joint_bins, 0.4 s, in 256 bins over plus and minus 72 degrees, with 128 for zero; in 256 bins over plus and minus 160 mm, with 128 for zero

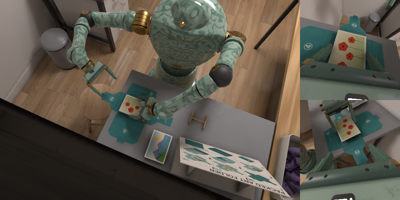R joints 6 80 24 114 -82 84 -74, 484 -337 104, 28 70 -65, 93 -37 0, 110. L joints 138 -9 -142 81 -132 -35 83, 540 -167 41, -9 -76 -64, -99 12 0, 104. Torso joints 145. Base. Camera 850 -17 1075, -33 -8 -94, -26 97 1

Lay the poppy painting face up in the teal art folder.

128 128 128 128 128 128 128 255 127 128 128 128 128 129 127 233 128 128 128 128
